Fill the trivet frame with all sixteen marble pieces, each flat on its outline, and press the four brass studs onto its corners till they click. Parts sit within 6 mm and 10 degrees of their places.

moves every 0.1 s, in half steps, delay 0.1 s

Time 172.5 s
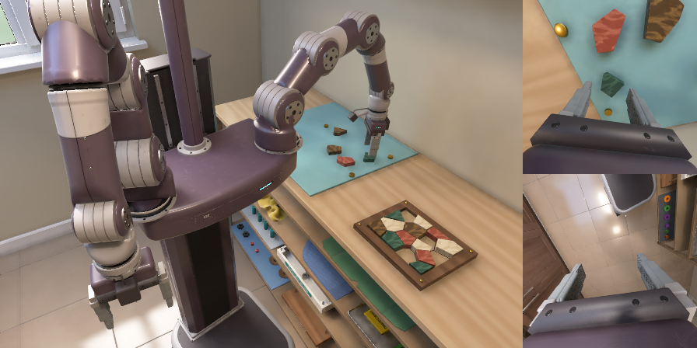C537 R436649342500600500592500539094e431530375 L589686526499600499503501600063e558571499

hold
hold
hold
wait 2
L498498499
hold
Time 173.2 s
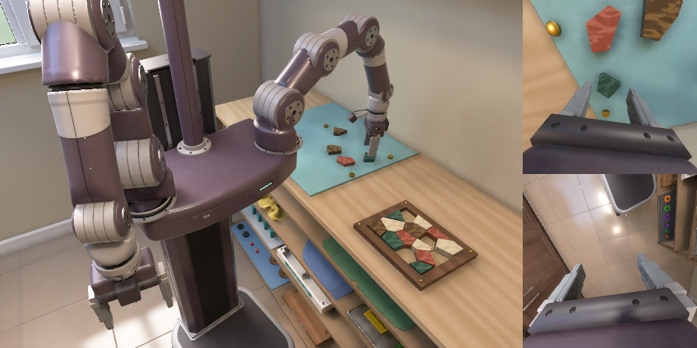C537 R436649342500600500592500539094e431530375 L589687526500600500503500600063e558572500

hold
L497506498
L495516497
L497522498
L498522499
L498518499
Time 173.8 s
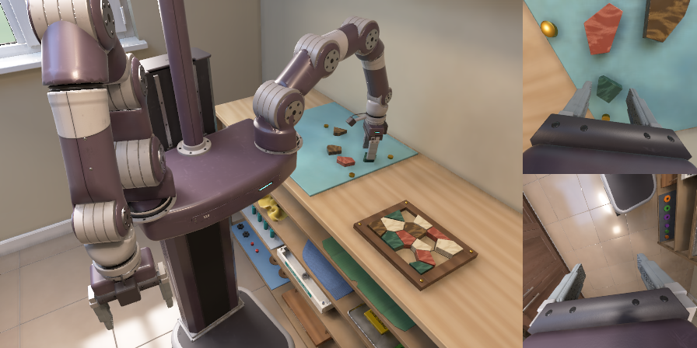C537 R436649342500600500592500539094e431530375 L589691526500600500503500600063e559575500

L498512499
hold
L498500499
L498498499500500500480
hold
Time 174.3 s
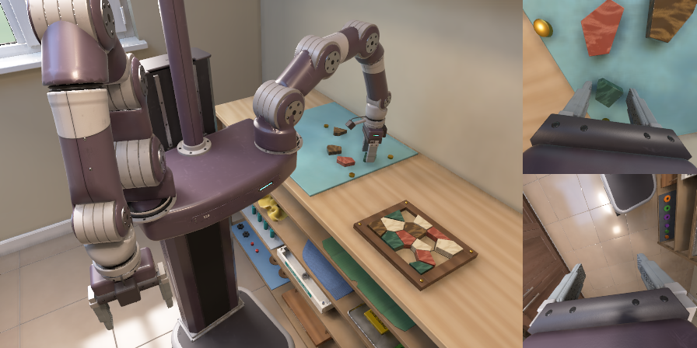C537 R435649342500600500592500539094e431530375 L589693526500600500503500600046e559577501

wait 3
L499498497500500500496
hold
L498496499
L498490499
L498482499
L498474499
